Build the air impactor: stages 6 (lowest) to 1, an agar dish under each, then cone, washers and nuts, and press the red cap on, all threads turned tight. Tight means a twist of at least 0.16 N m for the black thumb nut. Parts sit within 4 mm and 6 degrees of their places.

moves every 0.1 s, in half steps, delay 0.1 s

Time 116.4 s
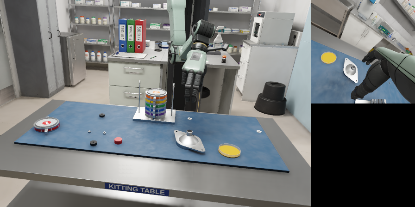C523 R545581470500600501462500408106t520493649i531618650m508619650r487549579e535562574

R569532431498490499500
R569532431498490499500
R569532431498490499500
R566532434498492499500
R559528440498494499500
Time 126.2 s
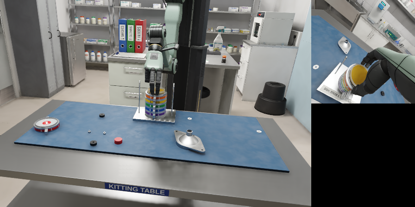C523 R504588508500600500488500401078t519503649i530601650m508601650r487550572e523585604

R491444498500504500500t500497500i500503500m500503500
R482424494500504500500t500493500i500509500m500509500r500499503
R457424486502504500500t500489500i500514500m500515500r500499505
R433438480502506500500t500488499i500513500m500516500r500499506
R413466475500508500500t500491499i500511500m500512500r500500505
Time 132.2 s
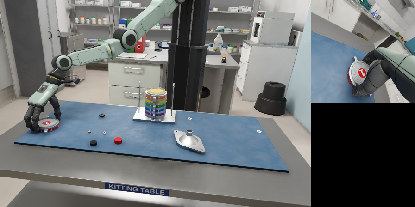C523 R390621474500600500450500413092t520502649i530614651m508613650r487549574e463542558

hold
R500496500r500501497
R500484500e500484500
R500468500r500501497e500464498
R500454500e500456500
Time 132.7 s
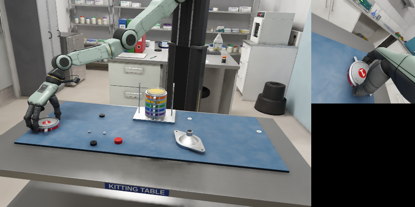C523 R390620474500600500450500413092t520502649i530614651m508613650r487550570e463541558

R502448501e502460501
R500450502r500501499e502460501
R500462500e498454499
R500478500e497464497
hold
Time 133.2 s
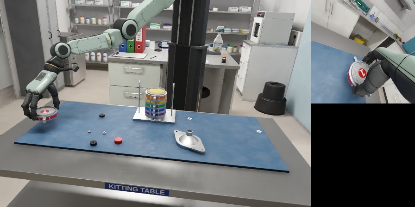C523 R390607474500600500450500413092t520502649i530614651m508613650r487551568e463529558

hold
hold
R500498500
hold
R502490500
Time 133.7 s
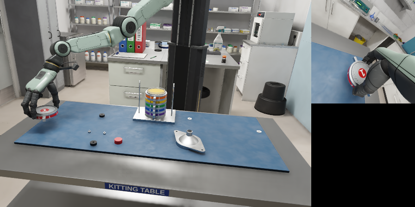C523 R390606474500600500450500413092t520502649i530614651m508613650r487551568e463527558

R502472500500502500500
R509456502
R518446506502504500500
R525442508502504500500
R532444511500504500500
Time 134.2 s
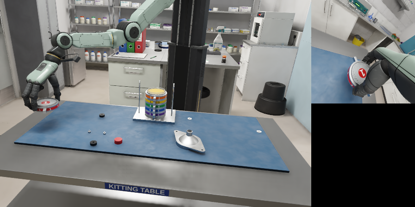C523 R392596475500600500448500415092t520502649i530614651m508613650r487551568e467533560

R545454513500506500500
R556462517501506498500
R567466520501506498500
R578472524502508500500
R589480527502510500500
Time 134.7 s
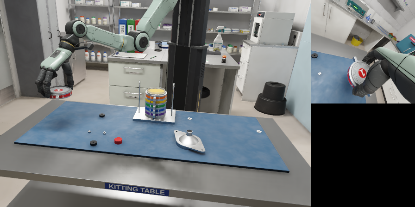C523 R407584479500600500443500418092t520502649i530614651m508613650r487551568e478545566

R596480529501510498500
R600478530501510498500
R603478532501512498500
R603480532501512498500
R602480530501512498500t502521500
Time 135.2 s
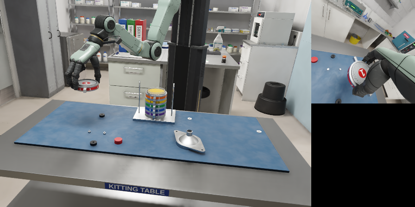C523 R434578488500600499434499425092t520502649i530614651m508613650r487551568e496558574

R602480530502512500500
R602478530502512500500
R603478532501510498500
R603480532501510498500
R602480530503512497500
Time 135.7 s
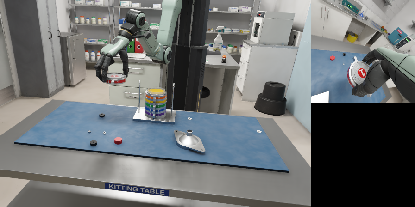C523 R462572496499600499426499432093t521502649i530614651m508613650r487551568e511565583

R602478530503512497500
R604478529501510498500t499521500
R604480529502508500500
R600484530502508500500
R592500528501508498500
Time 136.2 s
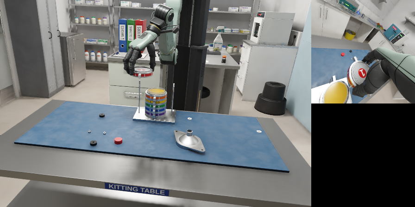C523 R490566505499600499420499440092t520502649i530614651m508613650r487551568e522567589

R578524522503506497500
R550556512503504497500
R524574506501504498500
R509566502
R502544501
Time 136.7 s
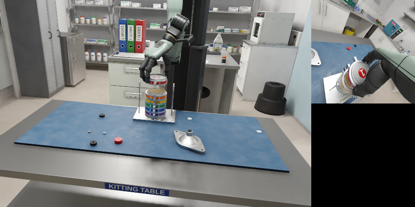C523 R505578509500600500416500445092t520502649i530614651m508613650r487551568e526569599

R500520500
R500506500
hold
hold
R500508500
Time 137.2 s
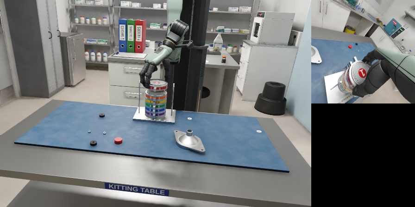C523 R505582509500600500417501445092t520502649i530614651m508613650r487551568e526570603

R500518500
R500522500
R500520500
R500516500
R500512500
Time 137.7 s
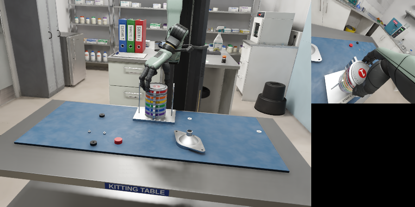C523 R505587509500600500417501445092t520502649i530614651m508613650r487551568e526570605

R500508500
hold
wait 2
Rt500511501i500495501m500494500
R500498500t500501500i500499500m500499500
R500496500t500499500i500501500m500501500
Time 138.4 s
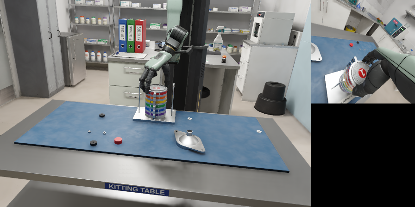C523 R505589509500600500417500445093t520501649i531614651m508613650r487551568e526570606

R500494500
R500488500t500500501i500501500m500501500
R500480500t500499500i500501500m500501500
R500466500t500497500i500504500m500504500
R500456500t500495500r500499503
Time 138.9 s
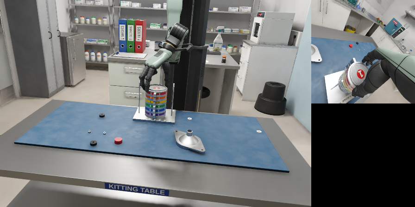C523 R505585509500600500417500445097t520499649i531616650m508615650r487551568e526570605

R500462500r500497507
R500472500r500497508
R500484500i500499500r500498508
Rr500500505
Rt500499499r500500503
